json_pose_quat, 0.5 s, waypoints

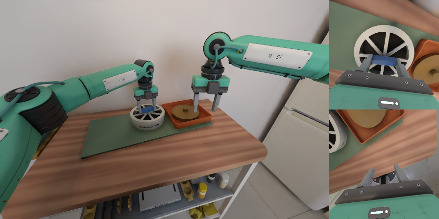R 494 -252 181, -1 1 -100, -22 -98 0, 60. L 699 -50 83, 0 0 -100, 22 -97 0, 67. Base. Camera 143 -21 418, 83 -18 -52, -21 -98 0
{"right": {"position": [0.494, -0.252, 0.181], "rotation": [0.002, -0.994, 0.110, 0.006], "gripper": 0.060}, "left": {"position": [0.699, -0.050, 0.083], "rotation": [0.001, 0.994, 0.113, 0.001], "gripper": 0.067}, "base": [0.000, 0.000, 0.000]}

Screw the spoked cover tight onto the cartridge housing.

{"right": {"position": [0.492, -0.252, 0.182], "rotation": [0.003, -0.994, 0.110, 0.006]}, "left": {"position": [0.699, -0.049, 0.070], "rotation": [0.000, 0.995, 0.096, 0.001], "gripper": 0.057}}
